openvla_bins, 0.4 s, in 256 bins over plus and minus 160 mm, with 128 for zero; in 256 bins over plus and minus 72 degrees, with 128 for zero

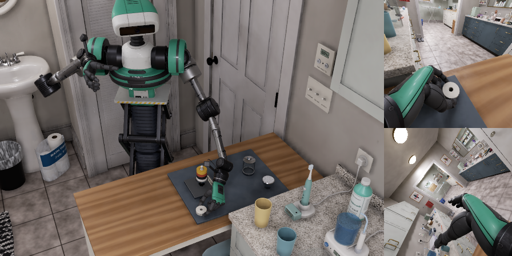R -332 -205 1634, 87 27 -41, -49 53 -69, 96, tips 15 -12 123, 21 106 124, 4 106 125, -13 107 122, -28 104 102. L 47 360 1865, -62 73 28, -31 -55 77, 28, tips 15 -17 124, 15 -75 125, 6 -45 63, -10 -42 57, -22 -42 51. Base. Camera 1390, -1 -82 -57

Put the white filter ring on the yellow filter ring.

128 128 128 128 128 128 255 128 128 128 128 128 128 128 128 128 128 128 128 128 128 128 128 101 119 129 120 121 33 128 128 128 128 128 128 128 128 128 128 128 128 128 128 128 128 128 128
